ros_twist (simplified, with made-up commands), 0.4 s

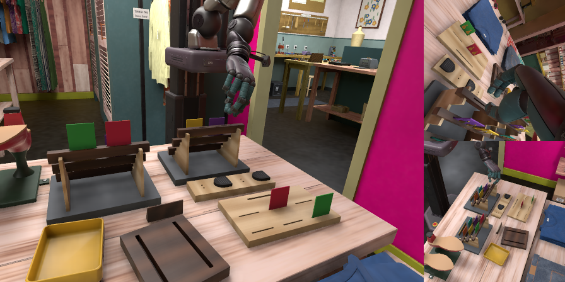R 504 -173 182, -1 -40 -91, 98 -18 6, 19, tips 15 30 124, 23 64 126, 7 64 125, -10 40 66, -22 39 60. Base. Camera 1051 -581 355, -78 51 -36, 52 85 6

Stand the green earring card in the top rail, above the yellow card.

twist: {linear: {x: 0.211, y: 0.046, z: -0.056}, angular: {x: -0.12, y: 0.03, z: 0.02}}
gripper: {position: 0.020}
thumb: {thumb_x: 0.000, thumb_y: 0.000, thumb_z: 0.000}
index: {index_x: 0.000, index_y: 0.000, index_z: 0.000}
middle: {middle_x: 0.000, middle_y: 0.000, middle_z: 0.000}
ring: {ring_x: 0.000, ring_y: 0.000, ring_z: 0.000}
little: {little_x: 0.000, little_y: 0.000, little_z: 0.000}
cmd_vel: {linear: {x: 0.000, y: 0.000}, angular: {z: 0.000}}
